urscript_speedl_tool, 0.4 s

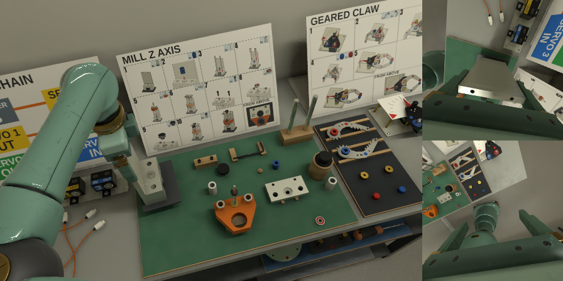R 495 311 297, 0 100 0, 100 0 2, 110. L -221 530 340, 0 100 0, -28 0 96, 100. Base. Camera 737, -6 82 58, 100 7 0

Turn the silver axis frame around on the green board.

speedl(in_tool([0.000, 0.000, 0.000, 0.00, 0.00, 0.00]), a=5) # right
rq_move(0) # right
speedl(in_tool([-0.001, 0.000, 0.015, -0.01, -0.01, 0.11]), a=5) # left
rq_move(46) # left
set_base([0.000, 0.000, 0.000])
